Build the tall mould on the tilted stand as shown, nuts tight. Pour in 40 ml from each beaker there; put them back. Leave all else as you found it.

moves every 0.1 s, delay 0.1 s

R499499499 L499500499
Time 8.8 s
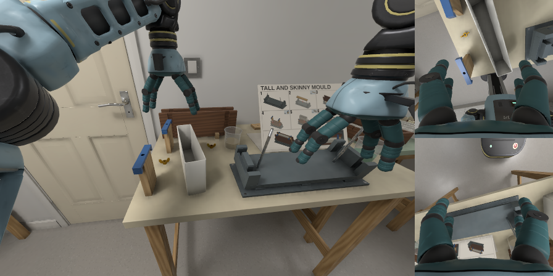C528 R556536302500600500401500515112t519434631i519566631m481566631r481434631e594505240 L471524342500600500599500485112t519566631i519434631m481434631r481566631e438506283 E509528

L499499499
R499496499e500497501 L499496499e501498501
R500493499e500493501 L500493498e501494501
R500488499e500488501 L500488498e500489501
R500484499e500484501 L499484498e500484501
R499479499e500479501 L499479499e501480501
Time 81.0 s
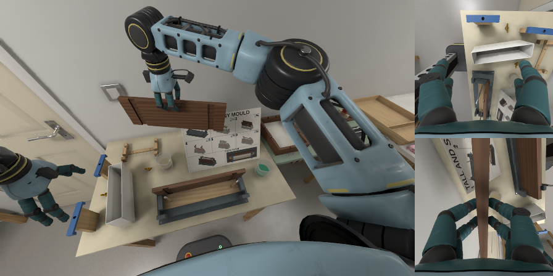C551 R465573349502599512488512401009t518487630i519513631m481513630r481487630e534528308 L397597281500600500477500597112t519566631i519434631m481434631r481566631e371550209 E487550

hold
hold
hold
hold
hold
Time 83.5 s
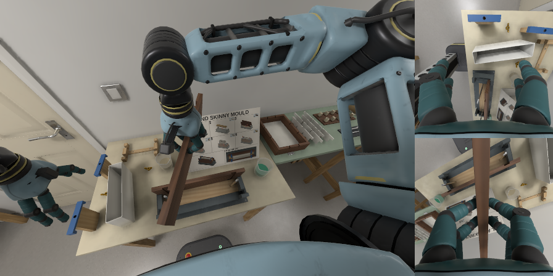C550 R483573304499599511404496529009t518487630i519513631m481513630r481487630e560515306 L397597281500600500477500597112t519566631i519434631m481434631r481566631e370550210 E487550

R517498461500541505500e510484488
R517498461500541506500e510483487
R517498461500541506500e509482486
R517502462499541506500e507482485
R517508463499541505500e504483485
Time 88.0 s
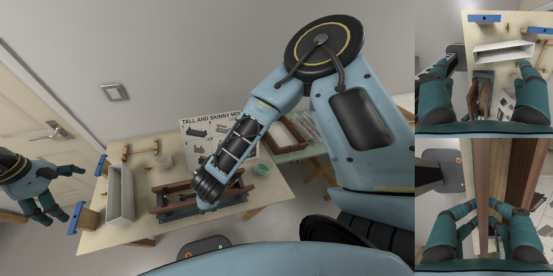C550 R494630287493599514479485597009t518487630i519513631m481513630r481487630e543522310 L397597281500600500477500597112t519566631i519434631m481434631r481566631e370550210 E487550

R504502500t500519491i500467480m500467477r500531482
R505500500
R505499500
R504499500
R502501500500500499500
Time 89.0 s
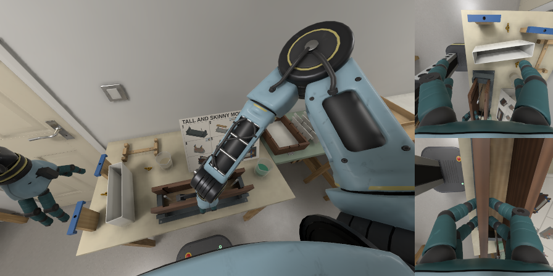C550 R494634288496599512478487597009t518487630i519513631m481513630r481487630e541524310 L397597281500600500477500597112t519566631i519434631m481434631r481566631e370550210 E487550

R500504500500500499500
R500505499501500500500
R501506499502500500500
R501506499503500501500
R501504499
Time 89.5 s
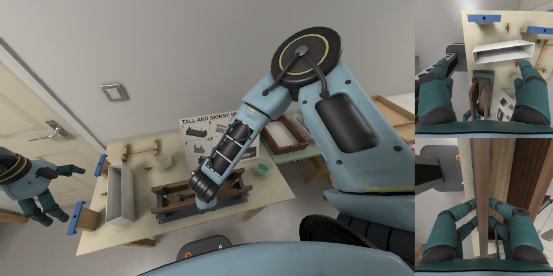C550 R493636289496599513479486597009t518487630i519513631m481513630r481487630e539525310 L397597281500600500477500597112t519566631i519434631m481434631r481566631e370550210 E487550

hold
hold
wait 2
R502499499499500500500
R502500500498500500500
hold
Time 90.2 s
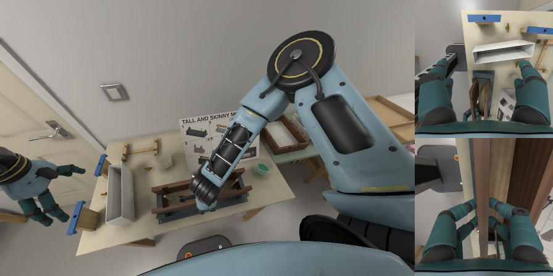C550 R493637289496599514479485597009t518487630i519513631m481513630r481487630e538527311 L397597281500600500477500597112t519566631i519434631m481434631r481566631e370550210 E487550

R502500500
R501501499
R501502499
R501502499
R501502499
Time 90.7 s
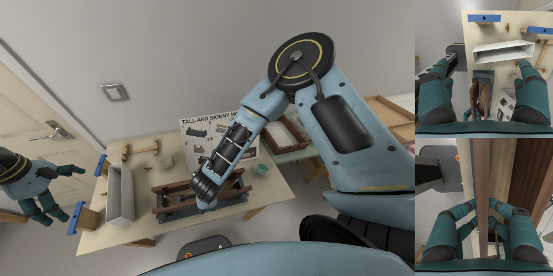C550 R493638289496599513479487597009t518487630i519513631m481513630r481487630e538527311 L397597281500600500477500597112t519566631i519434631m481434631r481566631e370550210 E487550

hold
hold
hold
R501501500t500510496i500482492m500481490r500517493
Rt499500500i500499500m500501500r500501500
Rt500498500i500502500m500502500r500498500
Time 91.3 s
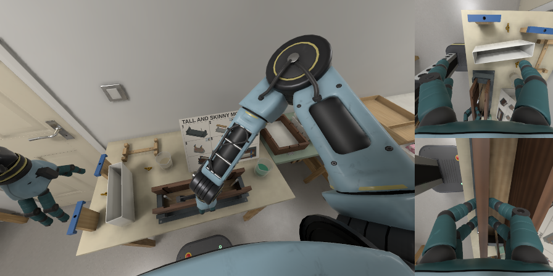C550 R493639289496599513479487597011t518486630i519513632m481513630r481486631e538528311 L397597281500600500477500597112t519566631i519434631m481434631r481566631e370550211 E487550

Rt500496500i500504500m500504500r500496500
Rt501493500i500509499m500506500r500493499
R502500500t500492500m500507500r500493499
Rt500496500i500506499r500495500
R502499498t500499501i500502500
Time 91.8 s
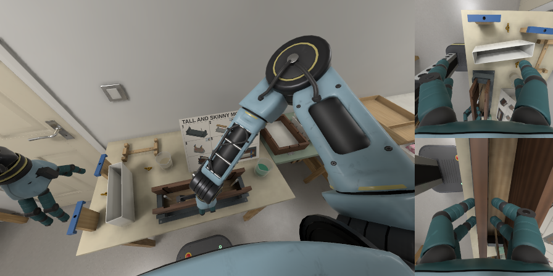C550 R493639289496599513479487597028t518478630i519522631m481521631r481479630e538528311 L397597281500600500477500597112t519566631i519434631m481434631r481566631e370550210 E487550

hold
hold
hold
hold
R502488497
R502475495
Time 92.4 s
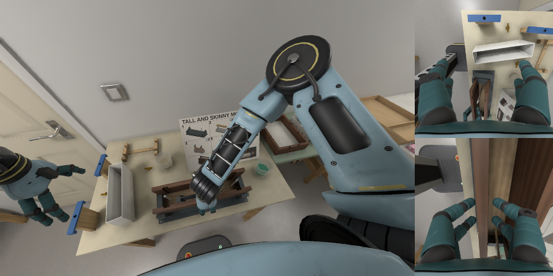C550 R494639289496599513479487597028t519478631i519522631m481522631r481478631e538528311 L397597281500600500477500597112t519566631i519434631m481434631r481566631e370550210 E487550

R503460492e514470490
R505450492500498500500
R514448501500490500500
R524451514501479500500
R535463529501468500500
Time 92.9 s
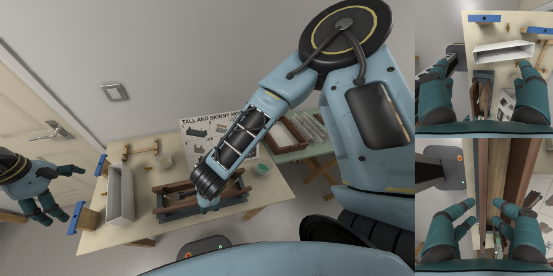C550 R496623288495599513474486596028t519478631i519522631m481522631r481478631e545518308 L397597281500600500477500597112t519566631i519434631m481434631r481566631e370550211 E487550

R542474540502460500500e588501487
R545483544502455499500e597524488
R546488544502453499500e598542484
R546490542503453498500e591553478
R546490540503453498500e579554471
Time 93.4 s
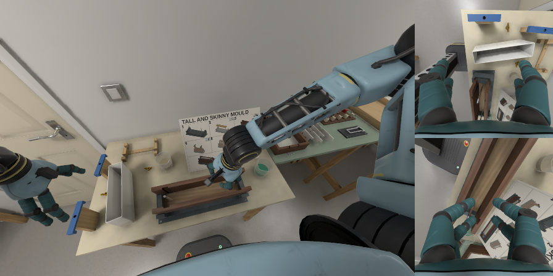C550 R510613303488599510429484568028t519478631i519522631m481522631r481478631e579518303 L397597281500600500477500597112t519566631i519434631m481434631r481566631e369550210 E487550

R545490537503453498500e564553468
R544490534503452498500e551547467
R543491530503452497500
R542491528503453497500
R541490524503453497500
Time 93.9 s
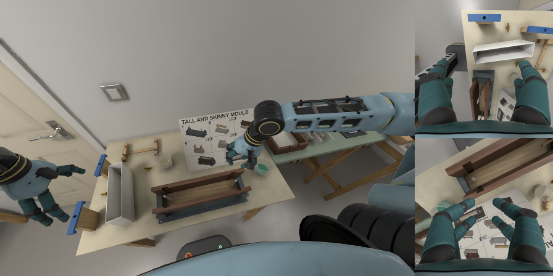C550 R526609317484599505402484512028t519478631i519522631m481522631r481478631e604537291 L397597282500600500477500597112t519566631i519434631m481434631r481566631e369550210 E487550

R539490521503453497500
R537489518504452497500
R536489515504452496500
R535489511504452496500
R534490508503453496500
